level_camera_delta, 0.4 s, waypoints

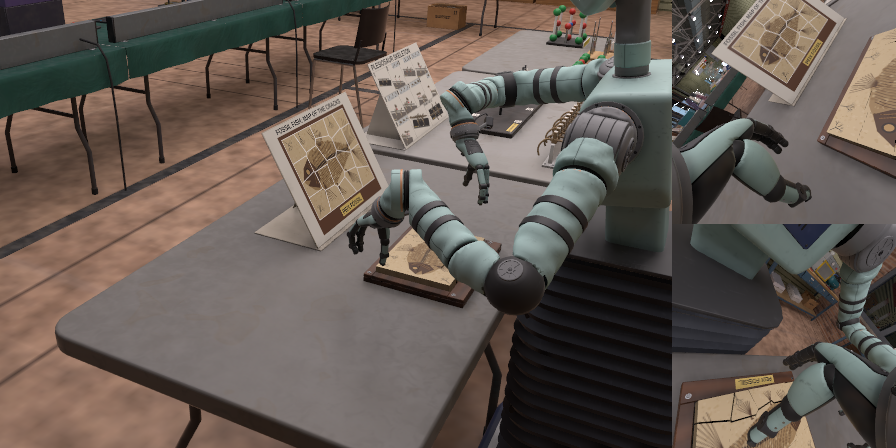R 320 600 1418, 0 100 0, 24 0 -97, 81, tips 13 -11 103, 17 86 105, 4 89 105. L 84 669 1244, 0 100 0, 67 0 -74, 55, tips 12 -5 104, 18 -73 106, 3 -73 105. Base. Camera 771, 1 44 90, 100 -2 0

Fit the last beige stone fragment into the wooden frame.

done
